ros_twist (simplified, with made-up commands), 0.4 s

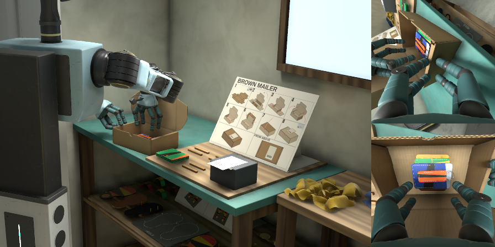R 567 -90 938, 0 0 -100, 38 92 0, 74, tips 19 -46 131, 19 44 131, -19 46 132, -19 -45 131. L 573 40 919, -1 -81 -58, 1 58 -81, 11, tips 19 13 131, 19 -14 131, -19 -13 131, -19 13 131. Base. Camera -1336 -968 1561, 90 34 -28, 35 -94 2

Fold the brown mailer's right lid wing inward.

right_twist: {linear: {x: -0.010, y: -0.010, z: 0.030}, angular: {x: 0.01, y: -0.04, z: 0.04}}
right_gripper: {position: 0.063}
right_thumb: {thumb_x: 0.000, thumb_y: 0.013, thumb_z: 0.000}
right_index: {index_x: 0.000, index_y: -0.011, index_z: 0.000}
right_middle: {middle_x: 0.000, middle_y: -0.011, middle_z: 0.000}
right_ring: {ring_x: 0.000, ring_y: 0.011, ring_z: -0.001}
left_twist: {linear: {x: 0.000, y: 0.000, z: -0.014}, angular: {x: 0.00, y: 0.00, z: 0.00}}
left_gripper: {position: 0.004}
left_thumb: {thumb_x: 0.000, thumb_y: 0.000, thumb_z: 0.000}
left_index: {index_x: 0.000, index_y: 0.005, index_z: 0.000}
left_middle: {middle_x: 0.000, middle_y: 0.000, middle_z: 0.000}
left_ring: {ring_x: 0.000, ring_y: 0.000, ring_z: 0.000}
cmd_vel: {linear: {x: 0.000, y: 0.000}, angular: {z: 0.000}}
